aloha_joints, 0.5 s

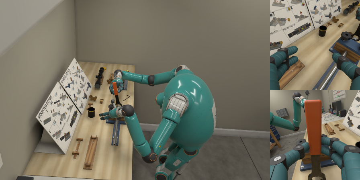R joints 61 34 -24 78 126 -77 31, 500 -5 168, -25 96 -13, 95 23 -19, 20, tips 0 -19 145, 12 19 146, -12 18 146. L joints 27 44 36 130 77 -96 83, 446 325 199, 67 -47 -57, -58 -82 0, 72, tips 0 45 145, 12 -44 147, -12 -44 146. Torso joints 451. Base. Camera -11 1632 1186, 19 -84 -50, -96 -26 7
[0.473, 0.767, 0.632, 2.264, 1.344, -1.683, 1.448, 0.57, 0.000, 0.045, 0.145, 0.012, -0.044, 0.147, -0.012, -0.044, 0.146, 1.064, 0.602, -0.411, 1.362, 2.191, -1.350, 0.536, 0.16, 0.000, -0.019, 0.145, 0.012, 0.019, 0.146, -0.012, 0.018, 0.146, 0.451, 0.000, 0.000, 0.000]

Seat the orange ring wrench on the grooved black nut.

[0.472, 0.767, 0.632, 2.264, 1.344, -1.683, 1.448, 0.57, 0.000, 0.046, 0.145, 0.012, -0.044, 0.147, -0.012, -0.044, 0.146, 1.065, 0.579, -0.426, 1.384, 2.170, -1.316, 0.554, 0.04, 0.000, 0.003, 0.135, 0.012, 0.001, 0.140, -0.012, 0.000, 0.139, 0.451, 0.000, 0.000, 0.000]
